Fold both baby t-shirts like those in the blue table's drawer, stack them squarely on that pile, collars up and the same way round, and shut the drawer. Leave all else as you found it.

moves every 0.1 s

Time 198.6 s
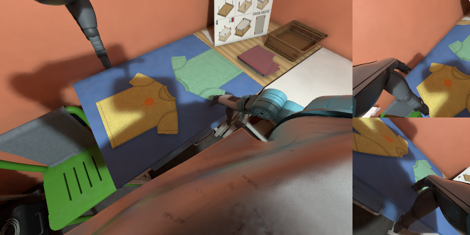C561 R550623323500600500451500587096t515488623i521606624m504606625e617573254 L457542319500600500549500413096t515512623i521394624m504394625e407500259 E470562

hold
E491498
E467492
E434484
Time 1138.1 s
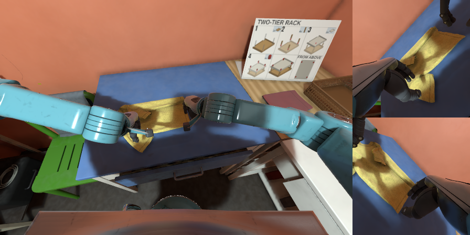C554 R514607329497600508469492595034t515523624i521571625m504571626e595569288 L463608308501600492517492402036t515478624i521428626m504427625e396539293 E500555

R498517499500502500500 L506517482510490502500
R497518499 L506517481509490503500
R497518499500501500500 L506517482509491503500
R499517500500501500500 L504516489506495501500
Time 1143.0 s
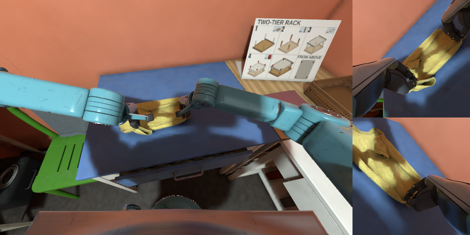C554 R511615335505599487468514594000t514548621i525551623m503555625e586568293 L462601315502599486520486403000t515453621i522446625m505446625e394533292 E500555

R499498508498500499500 L495491524498501499500
R498498508498500499500 L495493524498502499500
R498499509497500499500 L495496526497502499500e499493499
R498500510497500499500 L495499529497502499500
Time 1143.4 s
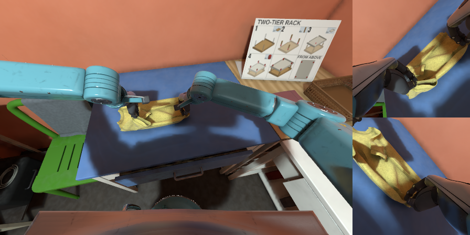C554 R511614338506598483469518593000t514548621i525551623m503555625e583566295 L460599325503598482517482403000t515453621i522446625m505446625e393531291 E500555

R498501511497500499500 L494500531497502500500
R498501511497500499500 L494501531497502500500
R498501510496500499500 L494505530497502499500
R498503509496500499500 L495510527496502499500
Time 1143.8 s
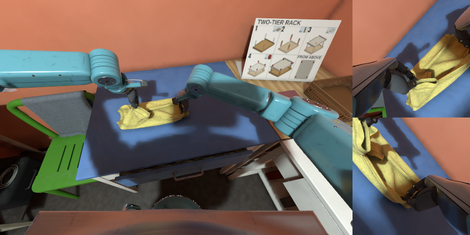C554 R510614342507597478469523592000t514548621i525551623m503555625e579565297 L457599338503597477514477404000t515453621i522446625m505446625e395531292 E500555

R499504509496500498500 L495512525496502499500
R498504509496500498500 L495513525496502499500
R499504508496500499500 L495514522496502499500
R499504506496500499500 L497516516495502499500
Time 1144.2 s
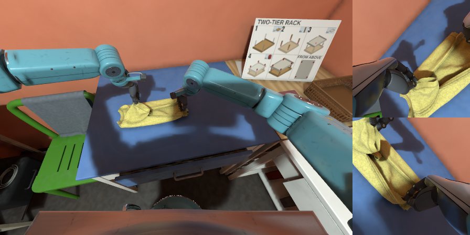C554 R509616346510596472469530590000t514548621i525551623m503555625e575564299 L455605347504595470511470405000t515453621i522446625m505446625e399535295 E500555

R499505505496500498500 L498516513495501500500e512505507
R499505504495500498500 L498516512496501500500
R500506503495500498500 L498518511496502500500
R499506502496500499500 L498521507496502499500
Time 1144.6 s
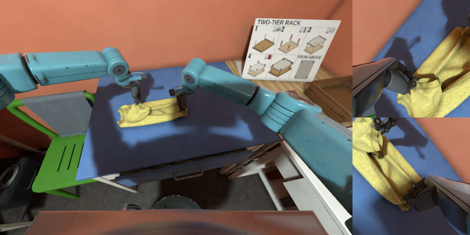C554 R509618347512593465470537588000t514548621i525551623m503555625e570564300 L455612352503593464509464407000t515453621i522446625m505446625e404538298 E500555

R499504502498500499500 L500515503497501499500
L500506501
hold
R501500500500500500500
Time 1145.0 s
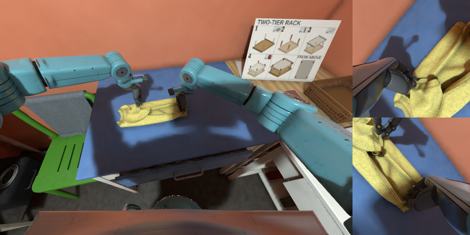C554 R509619348513592464471539587000t514548621i525551623m503555625e568564300 L455615353504592461508461408000t515453621i522446626m505446625e405541299 E500555

hold
hold
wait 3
R499502502497500499500 L499502502499500500500
R499502504494500498500t505523487 L499503504498500500500
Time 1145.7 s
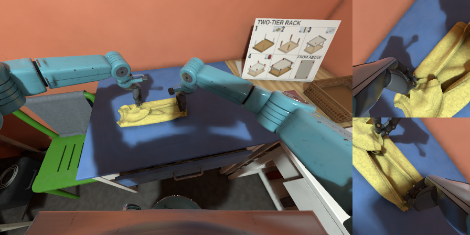C554 R509619348513591461471541586000t514548621i525551623m503555625e568563300 L454616353503592461508460409000t515453621i522446626m505446625e405541299 E500555

R499501504t504515493i495489495m501492496 L499503504t503484492i497517492m499508496
R499500503t502500500i496498499m501498499 L499501504t501499499i498506497m499502498
R499500503t501486503i498508501m501505500 L500500503t501513503i500495500m500494500
R499499503t502487503i499506501m501503500 L500500503t502511504i502498500m501497500
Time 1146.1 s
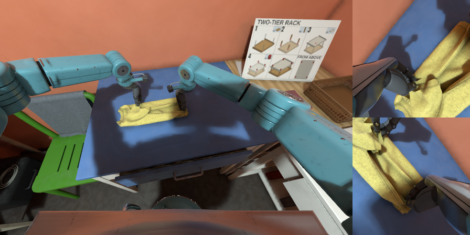C554 R509619349514590459471544585000t514541623i522555624m504557625e564562301 L454616355503591460508459409001t514459623i521443625m504443625e407541299 E500555

R500499503t502482503i498511501m501508500 L499500503t502517504i501492500m501492500
R500500504501500500500t501489501i499508501m500507500 L499499504t501511501i501492500m500493500
R499499507505500502500t500495500m500505500 L499499506504501501500t500506500i500494500
R498498510510500504500 L499499508509501501500
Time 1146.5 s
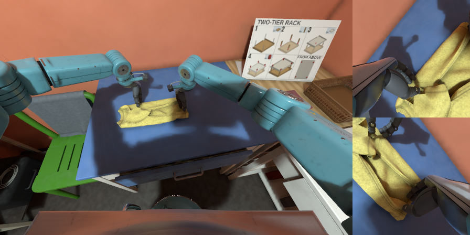C554 R508619352513592463471539587021t515529624i521564625m504564625e564562301 L454616357502593463507463407021t515471625i521436625m504435625e407541299 E500555

R498498511512500504500e514501499 L498498509511500501500
R498496510512499504500t500499500i500501500m500501500 L498496509511500501500t500501500i500499500m500499500
R500486507511495504500 L496487507510504500500
R501475503509491504500 L495477504509508500500e486486493
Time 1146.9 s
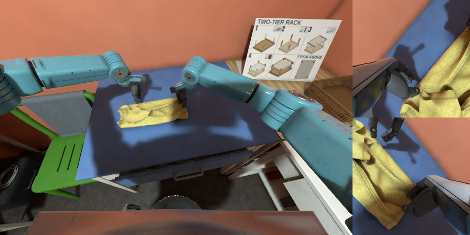C554 R508615356509597479465523591022t515528624i521565625m504565625e570562300 L452612361501597477504477403022t515472625i521435625m504434625e404540298 E500555

R501467501508489504500 L494471503509511500500e484483491
R502467500507488504500t500497500i500503500m500503500 L493472502508512500500t500502500i500498500m500498500
R502475496506487504500t500494500i500506500m500506500 L489478501507513499500t500506500i500494500m500494500
R502482491504486504500 L485483499506514498500
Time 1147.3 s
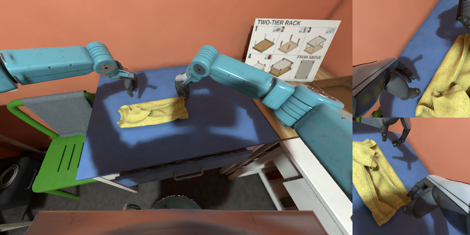C554 R508604356506599489450512586028t515526624i521568625m504568625e578559300 L449603362499599487489487401027t515474625i521432625m504432625e396535294 E500555

R502486488503485504500 L482486497505516498500
R502486488503485504500 L481487497504516498500
R502486488503485504500 L482487498504516498500
R502486488503485504500 L482487498504516497500
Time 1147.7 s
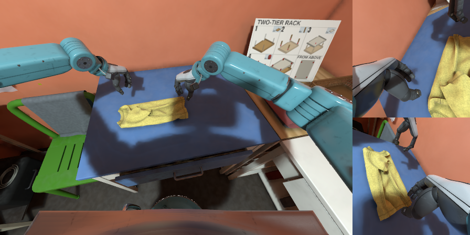C554 R509598351502600496430504572034t515523624i521571625m504571625e585558298 L441597361500600495464495407034t515478625i521429625m504428625e388534287 E500555

R503486488503485504500 L482487497505516497500
R503486488503485504500 L481488497505516498500
R503486488503485504500 L482487497505516498500
R502487489503485504500 L481487498504516498500
